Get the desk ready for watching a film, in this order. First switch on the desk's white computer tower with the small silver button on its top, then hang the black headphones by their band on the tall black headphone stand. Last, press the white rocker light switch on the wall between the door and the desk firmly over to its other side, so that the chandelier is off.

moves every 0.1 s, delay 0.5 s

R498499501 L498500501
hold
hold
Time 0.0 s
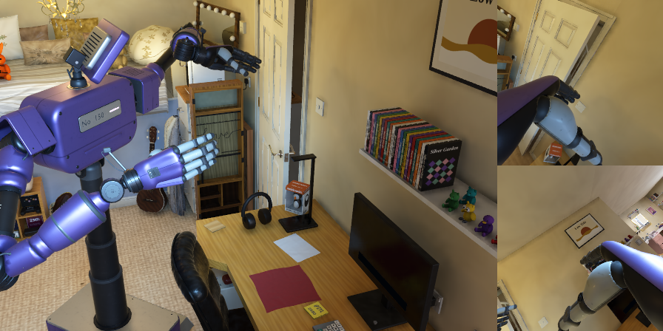C526 R442685680551498586578460452168t526482716i537682718m507683719r478684713l451681680e279757590 L500655846587541471469500405168t526518716i537318718m507317719r478316713l451319680e410638950

hold
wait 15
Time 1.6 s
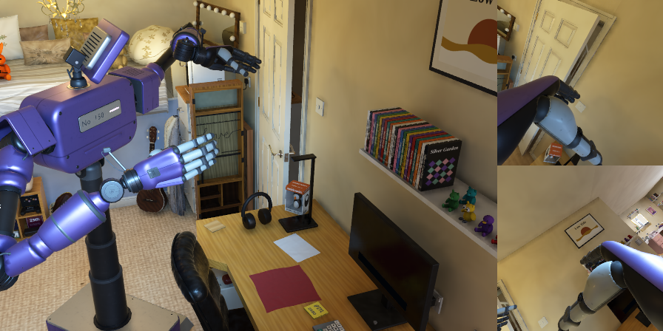C526 R441685681551498586579460453168t526482716i537682718m507683719r478684713l451681680e279757590 L500656846587541472469500405168t526518716i537318718m507317719r478316713l451319680e410638950

hold
hold
hold
hold
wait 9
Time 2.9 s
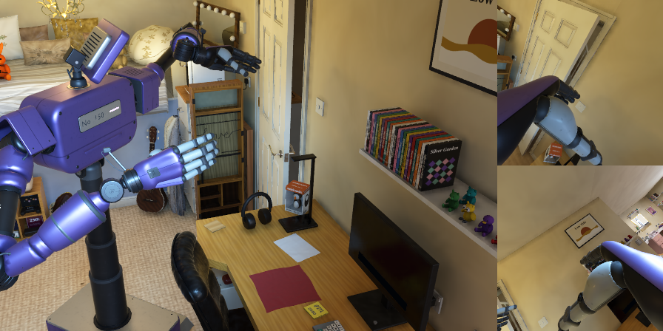C526 R441685681551498586579460453168t526482716i537682718m507683719r478684713l451681680e279757590 L500656846587541472469500405168t526518716i537318718m507317719r478316713l451319680e410638950

hold
hold
hold
hold
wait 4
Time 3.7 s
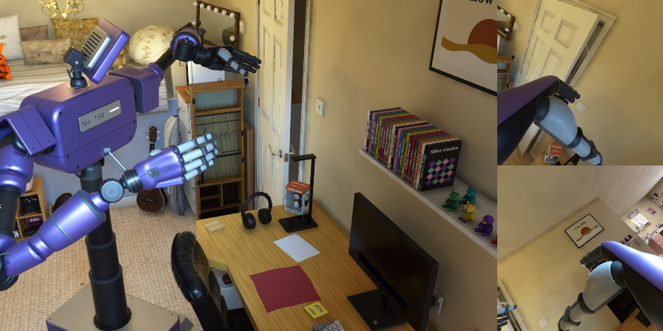C526 R441685681551498586579460453168t526482716i537682718m507683719r478684713l451681680e279757590 L500656846587541472469500405168t526518716i537318718m507317719r478316713l451319680e410638950

hold
hold
hold
hold
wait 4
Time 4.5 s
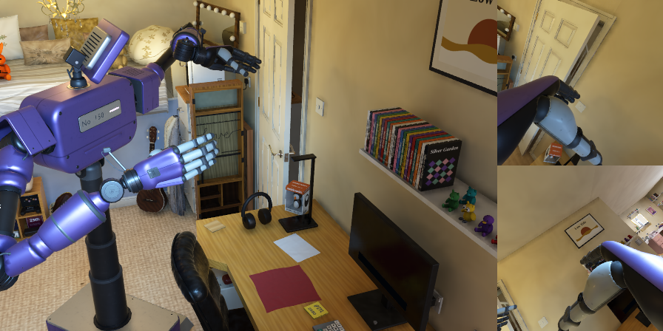C526 R441685681551498586579460452168t526482716i537682718m507683719r478684713l451681680e279757590 L500656846587541472469500405168t526518716i537318718m507317719r478316713l451319680e410638950

hold
hold
hold
hold
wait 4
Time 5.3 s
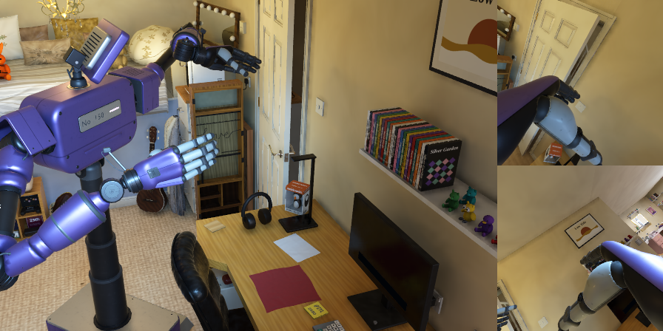C526 R441685681551498586579460452168t526482716i537682718m507683719r478684713l451681680e279757590 L500656846587541472469500405168t526518716i537318718m507317719r478316713l451319680e410638950

hold
hold
hold
hold
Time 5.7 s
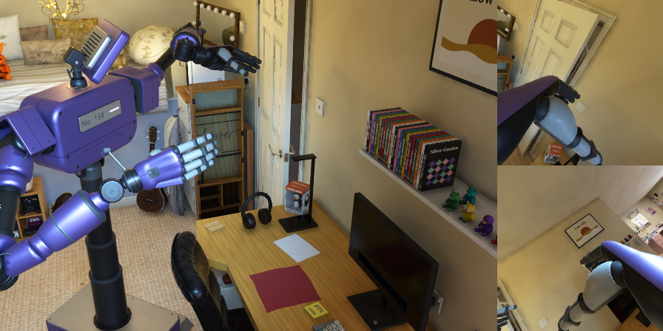C526 R441685681551498586579460452168t526482716i537682718m507683719r478684713l451681680e279757590 L500656846587541472469500405168t526518716i537318718m507317719r478316713l451319680e410638950

hold
hold
hold
hold
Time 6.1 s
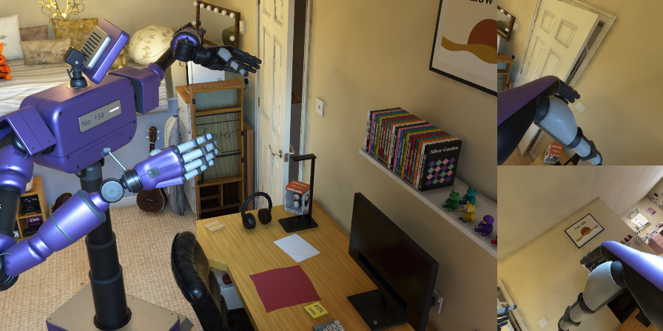C526 R441685681551498586579460453168t526482716i537682718m507683719r478684713l451681680e279757590 L500656846587541472469500405168t526518716i537318718m507317719r478316713l451319680e410638950

hold
hold
hold
hold
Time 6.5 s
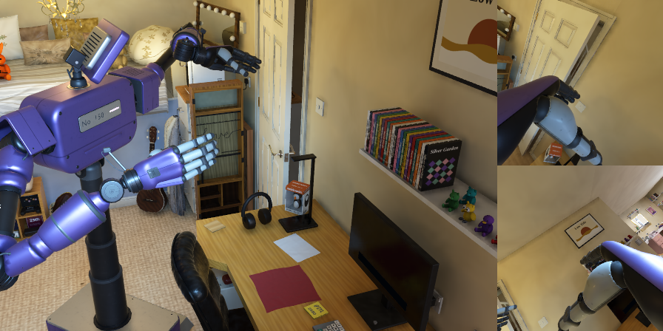C526 R441685681551498586579460452168t526482716i537682718m507683719r478684713l451681680e279757590 L500656846587541472469500405168t526518716i537318718m507317719r478316713l451319680e410638950

hold
hold
hold
hold
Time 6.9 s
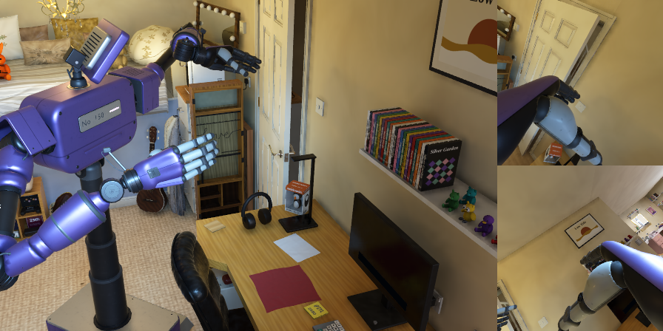C526 R441685681551498586579460452168t526482716i537682718m507683719r478684713l451681680e279757590 L500656846587541472469500405168t526518716i537318718m507317719r478316713l451319680e410638950

hold
hold
hold
hold
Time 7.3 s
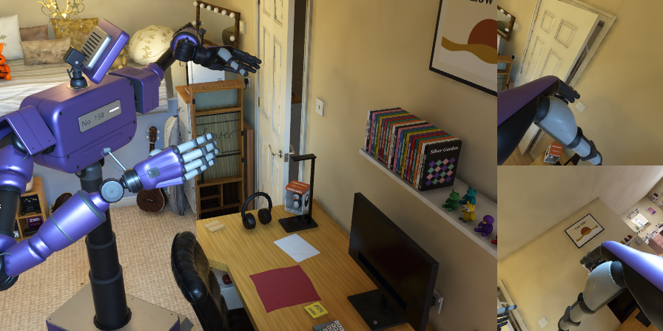C526 R441685681551498586579460452168t526482716i537682718m507683719r478684713l451681680e279757590 L500656846587541472469500405168t526518716i537318718m507317719r478316713l451319680e410638950

hold
hold
hold
hold
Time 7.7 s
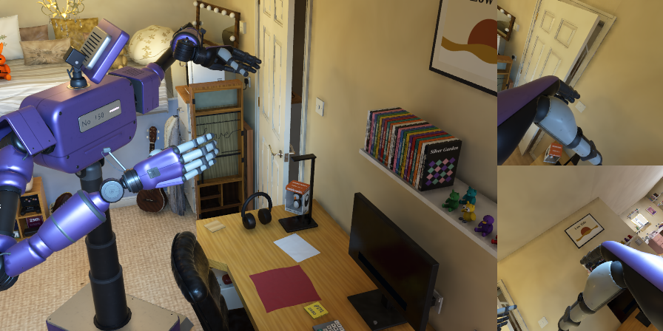C526 R441685681551498586579460452168t526482716i537682718m507683719r478684713l451681680e279757590 L500656846587541472469500405168t526518716i537318718m507317719r478316713l451319680e410638950

hold
hold
hold
hold
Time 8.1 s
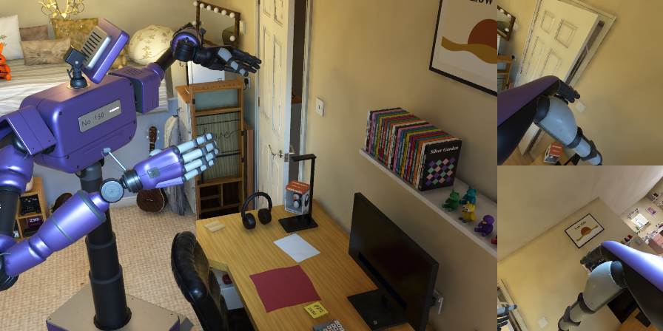C526 R441685681551498586579460452168t526482716i537682718m507683719r478684713l451681680e279757590 L500656846587541472469500405168t526518716i537318718m507317719r478316713l451319680e410638950

hold
hold
hold
hold
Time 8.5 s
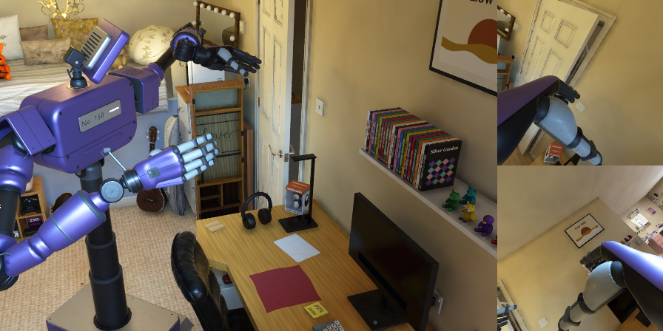C526 R441685681551498586579460452168t526482716i537682718m507683719r478684713l451681680e279757590 L500656846587541472469500405168t526518716i537318718m507317719r478316713l451319680e410638950

hold
hold
hold
hold
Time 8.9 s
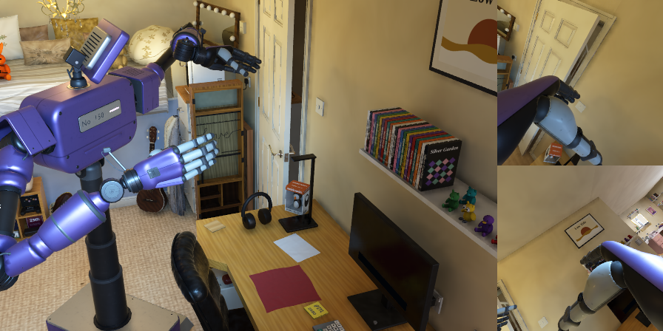C526 R441685681551498586579460452168t526482716i537682718m507683719r478684713l451681680e279757590 L500656846587541472469500405168t526518716i537318718m507317719r478316713l451319680e410638950

hold
hold
hold
hold
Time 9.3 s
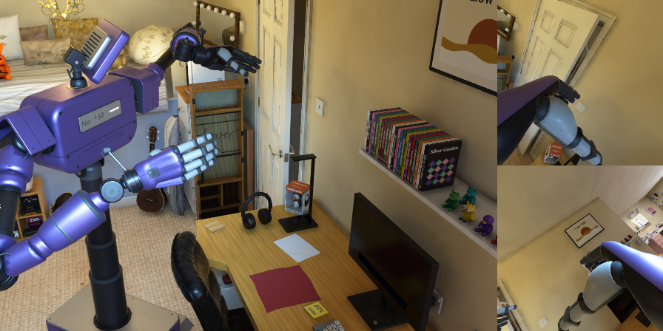C526 R441685681551498586579460452168t526482716i537682718m507683719r478684713l451681680e279757590 L500656846587541472469500405168t526518716i537318718m507317719r478316713l451319680e410638950

hold
hold
hold
hold
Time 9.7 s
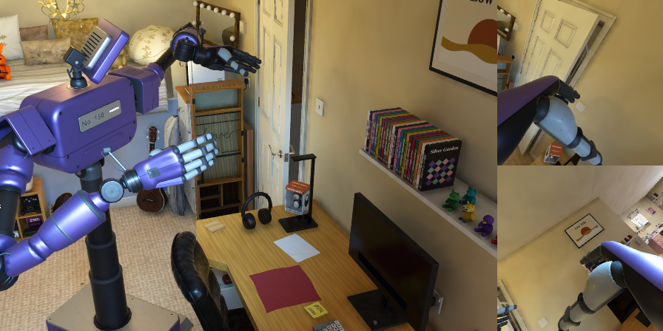C526 R441685681551498586579460452168t526482716i537682718m507683719r478684713l451681680e279757590 L500656846587541472469500405168t526518716i537318718m507317719r478316713l451319680e410638950

hold
hold
hold
hold
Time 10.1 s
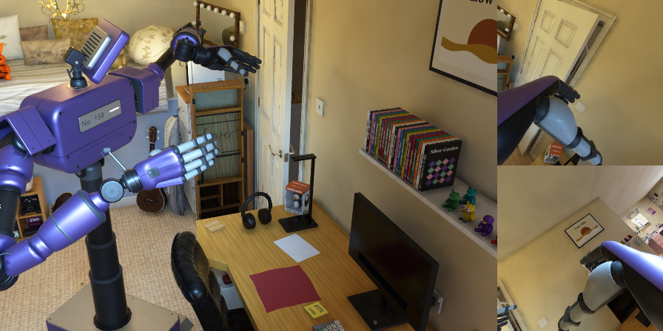C526 R441685681551498586579460452168t526482716i537682718m507683719r478684713l451681680e279757590 L500656846587541472469500405168t526518716i537318718m507317719r478316713l451319680e410638950

hold
hold
hold
hold
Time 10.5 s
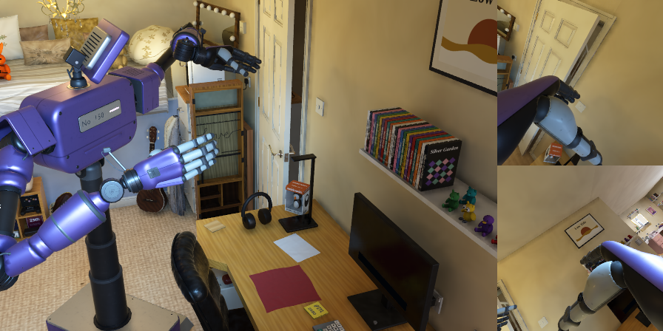C526 R441685681551498586579460452168t526482716i537682718m507683719r478684713l451681680e279757590 L500656846587541472469500405168t526518716i537318718m507317719r478316713l451319680e410638950

hold
hold
hold
hold
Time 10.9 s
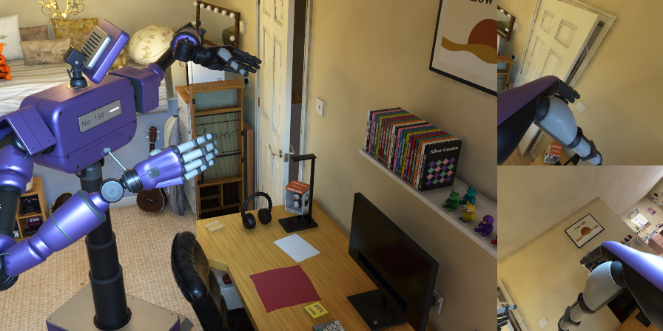C526 R441685681551498586579460452168t526482716i537682718m507683719r478684713l451681680e279757590 L500656846587541472469500405168t526518716i537318718m507317719r478316713l451319680e410638950

hold
hold
hold
hold
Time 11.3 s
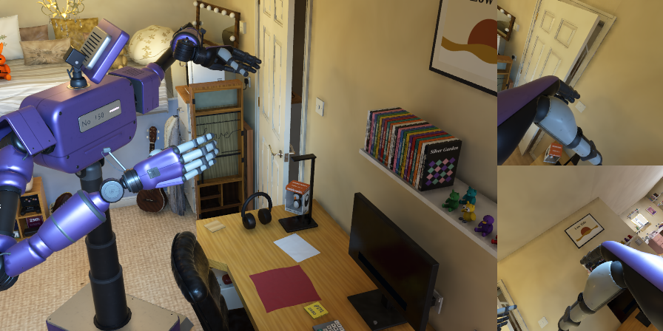C526 R441685681551498586579460452168t526482716i537682718m507683719r478684713l451681680e279757590 L500656846587541472469500405168t526518716i537318718m507317719r478316713l451319680e410638950

hold
hold
hold
hold
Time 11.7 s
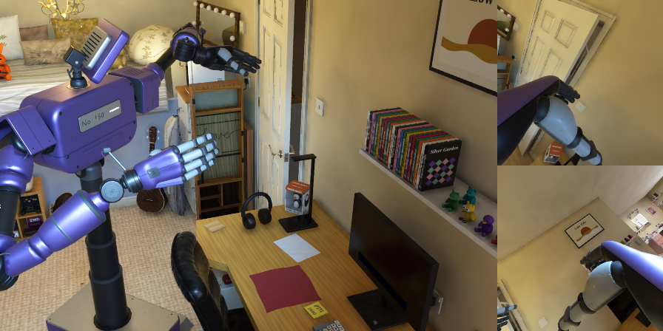C526 R441685681551498586579460452168t526482716i537682718m507683719r478684713l451681680e279757590 L500656846587541472469500405168t526518716i537318718m507317719r478316713l451319680e410638950

hold
hold
hold
hold
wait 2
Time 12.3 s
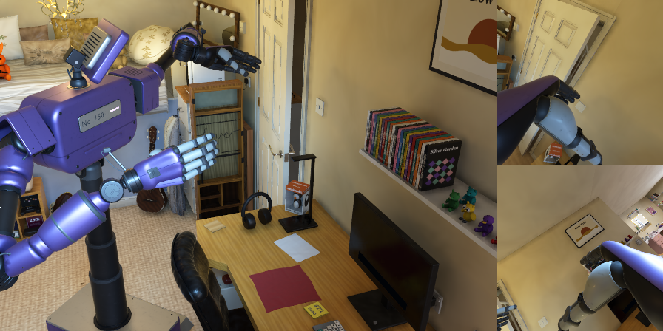C526 R441685681551498586579460452168t526482716i537682718m507683719r478684713l451681680e279757590 L500656846587541472469500405168t526518716i537318718m507317719r478316713l451319680e410638950

hold
hold
hold
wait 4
Rt519512504i501509497m500503500
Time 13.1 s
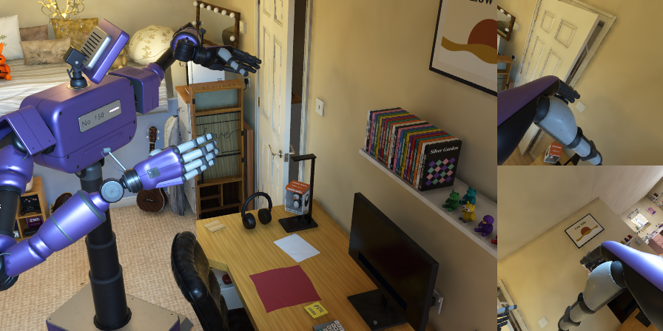C526 R441685681551498586579460452168t526482716i537682718m507683719r478684713l451681680e279757590 L500656846587541472469500405168t526518716i537318718m507317719r478316713l451319680e410638950

Rt574556498i503526488m500518497r499510497l499502499
Rt603609470i507549471m500554484r497521493l494511493
Rt576645434i509560455m501572467r494550475l486523482
Rt499644418i507542465m501551473r494547473l484525478
Rt467592443i503518482m501524482r495540470l485526473
Rt473537477i501505493m500512488r498513489l492512488
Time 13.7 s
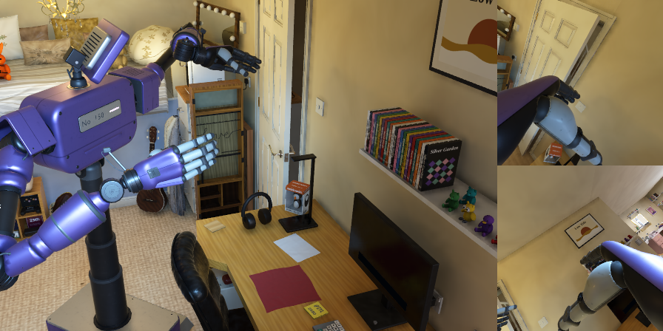C526 R441685681551498586579460452168t530484717i537684718m507684719r478684713l451681680e279757590 L500656846587541472469500405168t526518716i537318718m507317719r478316713l451319680e410638950

Rt488507498i497497503m500502498r499502498
Rt495483514i486453533m498454527r501467523l499495504
Rt485459521i484392546m499359527r505390529l507442529
Rt468435517i489370531m503326459r511338474l522378507
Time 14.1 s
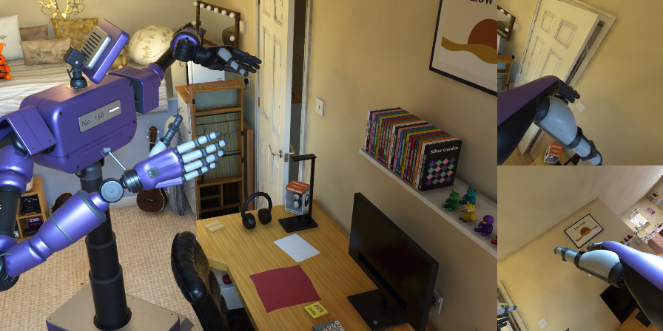C526 R441685680552498586578461452085t633639657i546744678m508756691r472732691l439699667e279758591 L500656846587541472469500405168t526518716i537318718m507317719r478316713l451319680e410638950

Rt448424496i497401506m505375422r511369415l527371452
Rt454441486i500454495r507442414l517423423
Rt471467488i500488497l509483448 L498498501
Rt489492494i500495499m500499496r500500489l504501482
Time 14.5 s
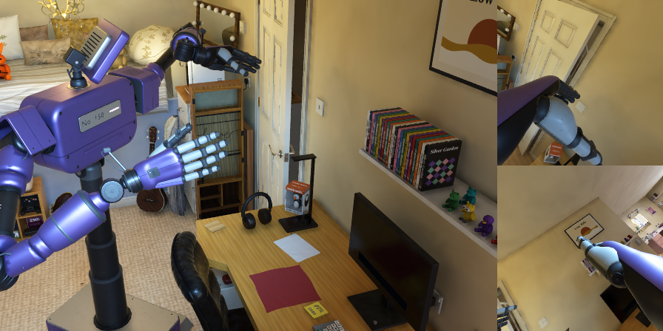C526 R441685681551498586579460452041t600675638i540730691m507752693r470738686l431709656e279757590 L500656846587541472469500405168t526518716i537318718m507317719r478316713l451319680e410638950

Rt495496498i500495499m500499496l501501494
Rm500499496
Ri501496499m500499496l501500498
Ri500497499m500500496
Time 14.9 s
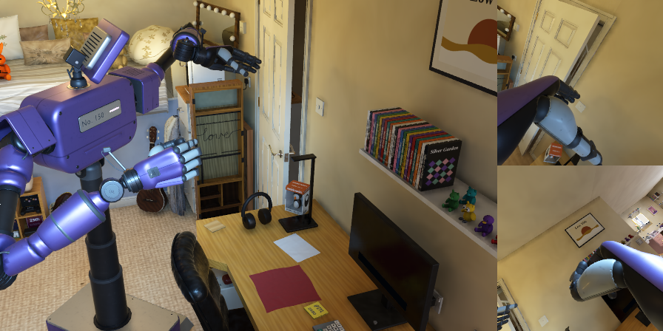C526 R441685681551499586579460453000t552590647i529595721m511577642r483570627l457567624e279756589 L500656846587541472469500405168t526518716i537318718m507317719r478316713l451319680e410638950

R498502501e508501499 L498502501
R498508501i500497499m500501497e509509501 L499508501e508501490
R499516502e509518502 L499515501e508509491
R499521502i500499500e509523503 L499521501e508512491
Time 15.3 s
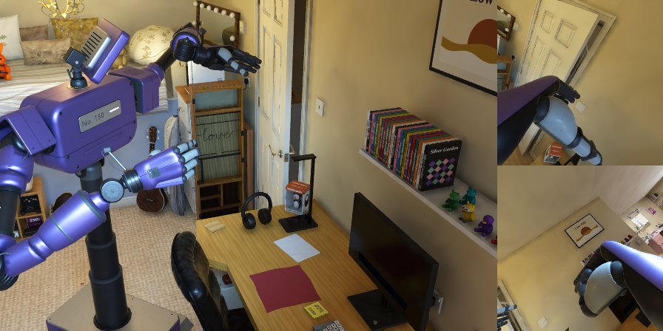C526 R442685681551498586579460453000t539579641i529589719m511576636r483570616l461568605e279757590 L500655846587541472469500405168t526518716i537318718m507317719r478316713l451319680e410638950

R499525501e507524503 L498525501e508513491
R499524501e506522501 L498524501e508512491
R498521502e508519500 L498520501e507511491
R498518502e508518499 L498518501e506510490
